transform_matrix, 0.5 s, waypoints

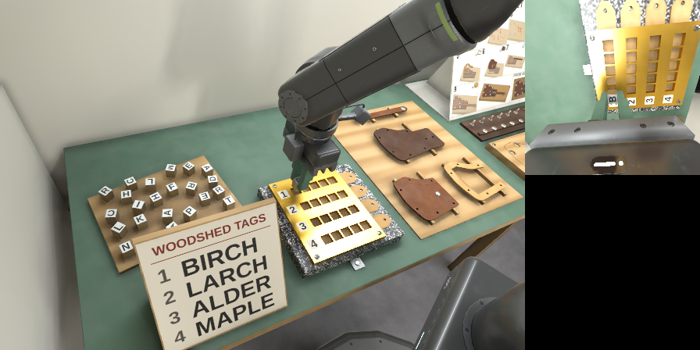R 486 -34 70, 0 0 -100, -90 43 0, 17. Base. Camera 300 381 554, 37 -57 -74, -76 -64 10
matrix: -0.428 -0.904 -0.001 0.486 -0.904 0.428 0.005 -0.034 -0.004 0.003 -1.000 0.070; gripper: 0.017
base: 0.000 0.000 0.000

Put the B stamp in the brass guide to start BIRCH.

matrix: -0.436 -0.900 -0.002 0.486 -0.900 0.436 0.005 -0.035 -0.003 0.004 -1.000 0.053; gripper: 0.000
